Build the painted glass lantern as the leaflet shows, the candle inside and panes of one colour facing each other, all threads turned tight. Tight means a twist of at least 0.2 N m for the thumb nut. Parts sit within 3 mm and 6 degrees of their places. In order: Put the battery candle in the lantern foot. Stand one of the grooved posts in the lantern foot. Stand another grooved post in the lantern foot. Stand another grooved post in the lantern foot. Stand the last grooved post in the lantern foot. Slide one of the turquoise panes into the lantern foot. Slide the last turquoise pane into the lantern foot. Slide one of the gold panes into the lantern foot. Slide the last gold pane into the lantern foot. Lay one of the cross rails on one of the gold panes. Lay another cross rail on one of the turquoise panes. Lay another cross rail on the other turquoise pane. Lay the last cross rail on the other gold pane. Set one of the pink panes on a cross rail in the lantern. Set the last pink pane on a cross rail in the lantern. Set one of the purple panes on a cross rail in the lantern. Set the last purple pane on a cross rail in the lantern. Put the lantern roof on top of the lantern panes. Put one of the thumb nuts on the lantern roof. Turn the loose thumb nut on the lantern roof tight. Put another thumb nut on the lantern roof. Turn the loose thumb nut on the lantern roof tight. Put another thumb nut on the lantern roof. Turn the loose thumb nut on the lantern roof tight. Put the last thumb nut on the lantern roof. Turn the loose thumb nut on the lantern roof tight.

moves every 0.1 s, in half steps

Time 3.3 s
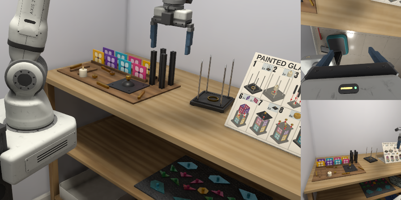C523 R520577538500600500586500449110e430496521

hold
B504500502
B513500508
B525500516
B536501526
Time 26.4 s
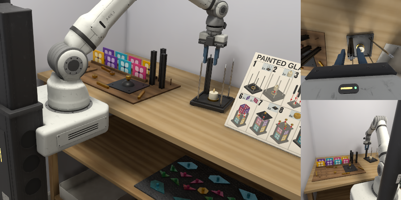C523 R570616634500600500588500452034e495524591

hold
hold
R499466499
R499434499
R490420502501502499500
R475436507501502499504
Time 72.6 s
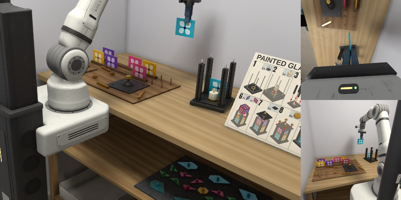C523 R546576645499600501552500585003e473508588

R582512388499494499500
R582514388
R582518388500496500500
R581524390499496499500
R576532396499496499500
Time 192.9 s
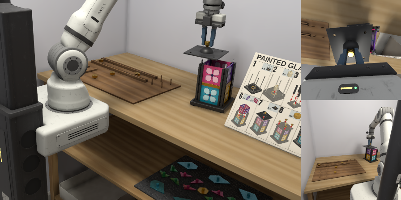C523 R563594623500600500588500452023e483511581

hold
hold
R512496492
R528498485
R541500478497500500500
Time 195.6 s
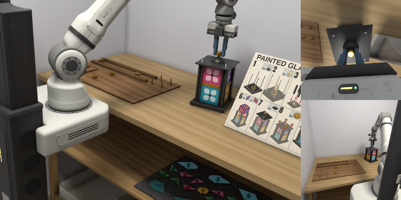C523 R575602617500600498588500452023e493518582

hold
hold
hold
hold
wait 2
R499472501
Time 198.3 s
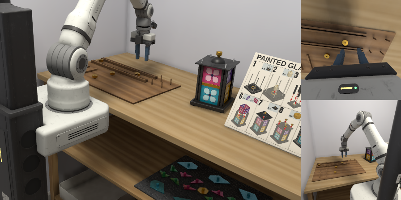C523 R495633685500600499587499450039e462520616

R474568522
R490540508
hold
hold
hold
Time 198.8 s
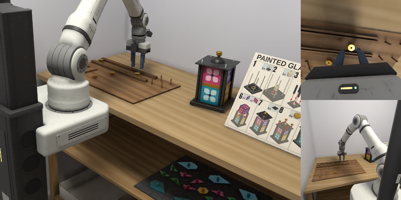C523 R491642688500600500587500450039e462525621

hold
R501522499
R503542497
R503554497500502500500
R500546500
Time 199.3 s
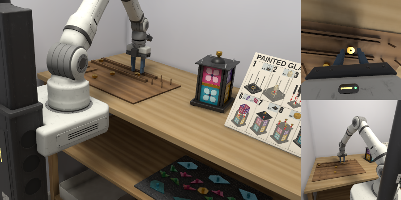C523 R492648687500600500587500450039e463528623

R499528499
R500510500
hold
R500500500500500500461
hold
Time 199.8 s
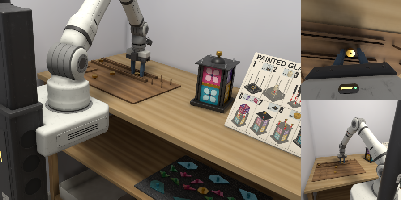C523 R492653687500600500586500450039e464530625

hold
hold
hold
hold
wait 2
R500472497500498500500
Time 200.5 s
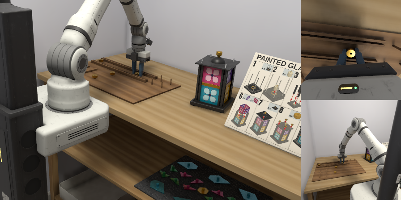C523 R492653687500600500586500450026e464530625

R503442494500494500500
R516408479500478500500
R531396460500458500500
R548396441500436500500
R559408426500422500500
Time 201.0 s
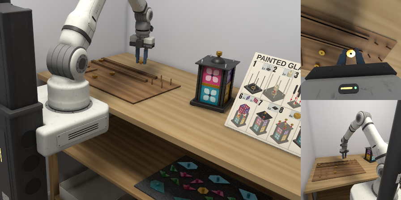C523 R497632680500600500597500475026e463518613

R568422416500416500500
R572432412499414499500
R575438406499414499500
R578444406499414499500
R580450403499414499500
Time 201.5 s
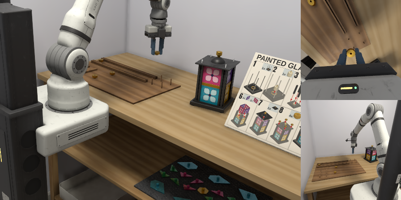C523 R515615658500600501589500546026e465508595

R580452403499414499500
R580454403500414500500
R582456401500414500500
R583460400499414499500
R583464400500416497500
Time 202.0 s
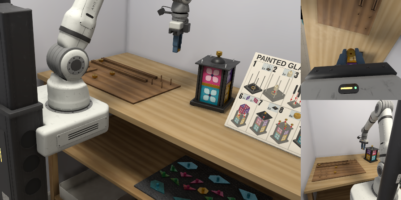C523 R535604633499600500534500594026e468504581

R582470401500420497500
R579478404499428499500
R561498423499452499500
R543516450500476500500
R522518476500492500500
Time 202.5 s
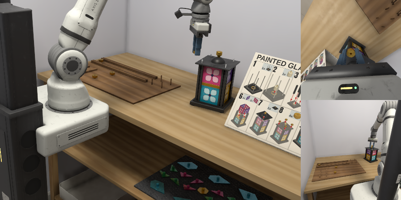C523 R552601612500600501484499599026e474505574

hold
hold
hold
hold
R509500502
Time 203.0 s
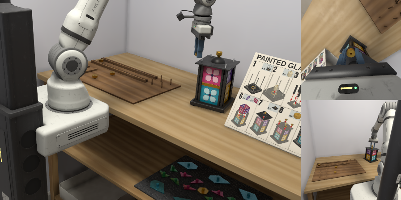C523 R553602611500600500483500599026e475506574

R519500503
R524504506
R523508505
R513514504
R507518501
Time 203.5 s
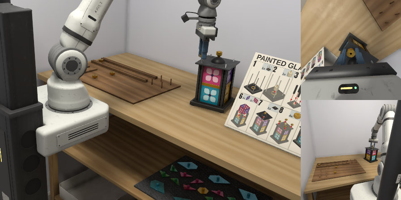C523 R558604612500600500483500599026e479508576

R500522500
R500520500
R500512500
hold
hold
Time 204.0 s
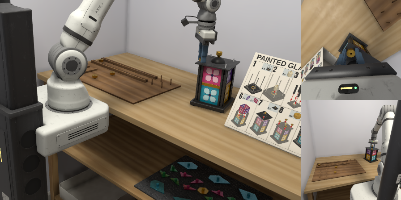C523 R558607612500600500483500599026e481509577

R500502500500548500500
R500502500500598500500
R500502500500626500500
R500502500500628500500
R501502499499630501500
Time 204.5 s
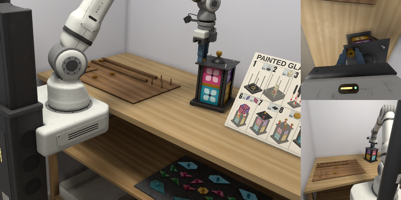C523 R558607612500600500564500577026e481509577

R500502497499630501500
R500502497499628501500
R500502497499628501500
R500502497499628501500
R497502497500630500500
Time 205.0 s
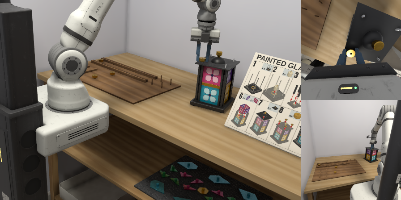C523 R558607613500600500597500477026e481509577

R497502497500630500500
R497502497500630503500
R497502497500628503500
R496502499500628503500
R496502499501628501500
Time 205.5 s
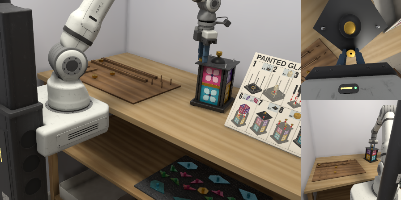C523 R558607612501600500523500403026e481509577

R496502499501630501500
R496502499501630501500
R494502500500628503500
R496502502501628501500
R496502502501628501500
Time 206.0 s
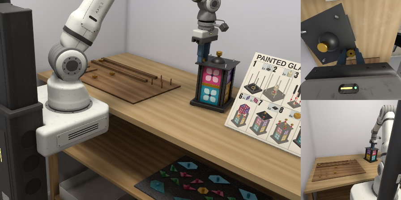C523 R558607612501600500423500436026e481509577

R496502502501630501500
R496502502501630501500
R497502503501628501500
R497502503501628501500
R499502501501628501500
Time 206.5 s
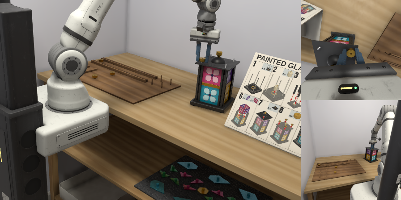C523 R558607612500600500408500540026e481509577

R499502501501622501510
R499502501500580500507
R499502501500534500500
hold
hold
hold
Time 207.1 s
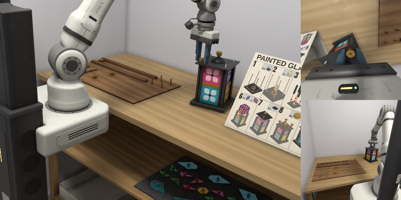C523 R558608612500600500436500577033e481509577

R500498500500454500500
R500498500500406500500
R500498500500380500500
R500500500500378500500
R500500500500378500500
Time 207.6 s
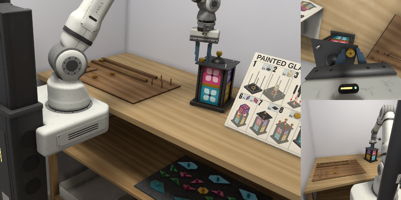C523 R558607612500600500401500515033e481509577

R500500500500378500500
R500500500500378500500
R500500500500378500500
R500500500500380500500
R500498500500380500500
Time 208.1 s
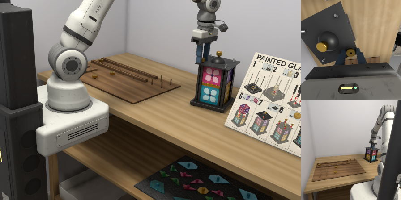C523 R558608612500600500438500421033e481509577

R500498500500378500500
R499498499500378500500
R499500499500378500500
R500500500500378500500
R500500500500378500500
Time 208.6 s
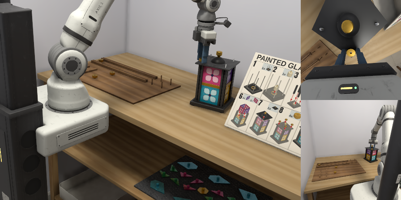C523 R558607612500600500538500408033e481509577

R500500500500378500500
R500500500500378500500
R500498500500378500500
R500498500501378499500
R500498500501378499500
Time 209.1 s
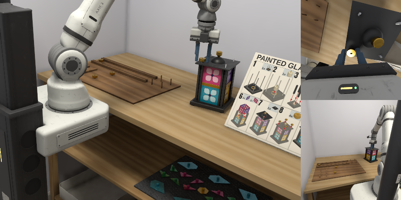C523 R558607612499600500597501477033e481509577

R500500497500380500500
R501500499499380499500
R500500500500378500500
R499498501501378499500
R500500500501378499500
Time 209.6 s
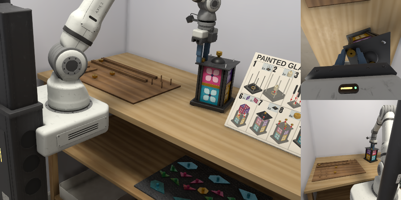C523 R558607612499600500568501574033e481509577

R500500500501386499467
R500500500500426500500
R500498500500468500500
hold
hold
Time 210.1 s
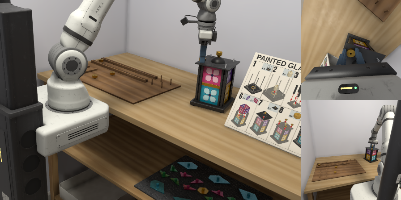C523 R558607612500600500509500600025e481509577

hold
hold
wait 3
R500498500500548500500
R500498500500594500500
R500498500500620500500
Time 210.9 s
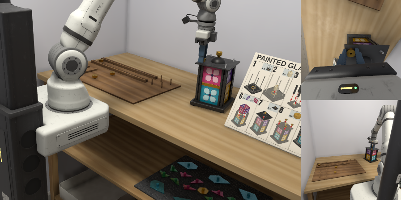C523 R558607612500600500539500592025e481509577

R500498500499622501500
R500498500499622501500
R499498499500622500500
R499498499500622500500
R499498499499622501500
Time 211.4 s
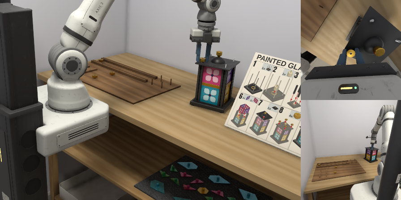C523 R558607612500600500599500512025e481509577

R499498499499622501500
R499498499501622501500
R499498499501622501500
R497498497501622501500
R496498499499622501500
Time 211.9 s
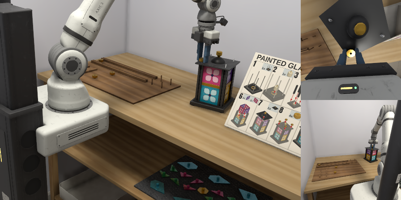C523 R558607612501600500559500419025e481509577

R496498499499622501500
R499498501501622501500
R500498500501622501500
R500498500501622501500
R500498500501622501500
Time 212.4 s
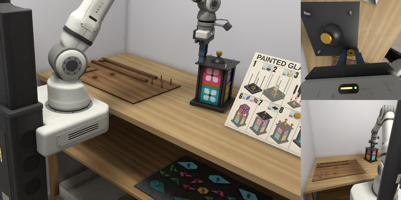C523 R558607612500600500449500414024e481509577

R500498500500622500500
R500498500500622500500
R499498499500622500500
R499498499500622500500
R499498499500620500500
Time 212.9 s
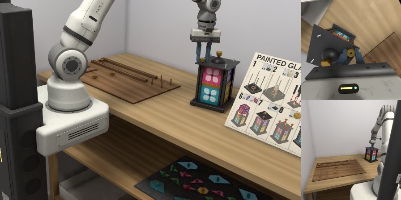C523 R558607612500600500400500502024e481509577

R499498499500622500500
R499498499500622500500
R499498499500614500510
R499498499500574500509
R497498500500532500500
